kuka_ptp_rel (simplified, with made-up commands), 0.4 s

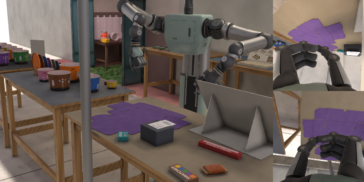R joints 116 17 -117 93 -70 24 74, 553 -84 234, 0 0 -100, 0 100 0, 0, tips 0 0 145, 23 11 108, 0 12 108, -23 11 108. L joints 50 79 -57 104 -51 16 -22, 538 335 159, 33 -57 -75, 75 64 -15, 0, tips 0 0 145, 23 -11 108, 0 -11 108, -23 -11 108. Torso joints 784. Base. Camera 2153 1113 625, -78 -58 -25, -60 80 1

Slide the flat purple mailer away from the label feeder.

R: PTP_REL {A1 0.06, A2 -0.01, A3 0.06, A4 0.10, A5 -0.04, A6 0.00, A7 0.11}
L: PTP_REL {A1 15.76, A2 -11.92, A3 -19.26, A4 -5.92, A5 1.75, A6 -2.77, A7 18.03}
